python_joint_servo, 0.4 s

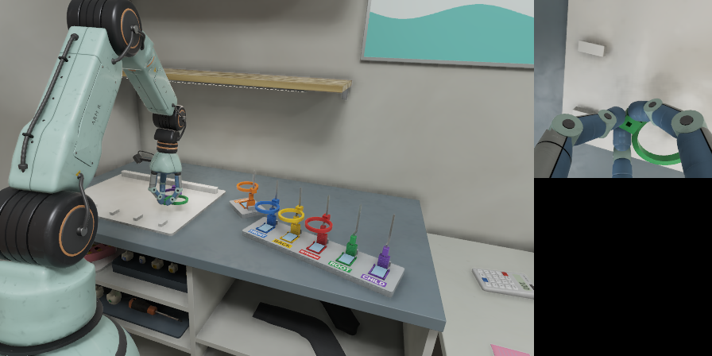R joints -11 21 104 3 54 28, 412 101 58, -17 5 -98, 93 -33 -17, 8, tips 0 -6 145, 13 7 146, -13 7 146. Torso joints 236. Base. Camera -365 -470 487, 89 28 -35, 31 -95 4
arm.servo_j([-0.189, 0.372, 1.815, 0.056, 0.948, 0.497])
arm.gripper.move(0.008)
arm.move_thumb(0.000, -0.006, 0.145)
arm.move_index(0.013, 0.007, 0.146)
arm.move_middle(-0.013, 0.007, 0.146)
torso.move(0.236)
base.move(0.000, 0.000, 0.000)

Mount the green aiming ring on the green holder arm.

arm.servo_j([-0.098, 0.292, 1.842, 0.042, 0.978, 0.691])
arm.gripper.move(0.000)
arm.move_thumb(0.000, 0.002, 0.141)
arm.move_index(-0.003, 0.002, 0.138)
arm.move_middle(0.003, 0.001, 0.138)
